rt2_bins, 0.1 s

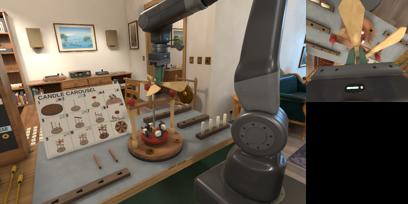R 444 64 1189, 5 2 -100, -50 87 -1, 12. Base. Camera -129 443 1319, 82 -49 -31, -53 -85 -4

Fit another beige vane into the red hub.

0 128 128 128 128 128 128 193 128 128 128
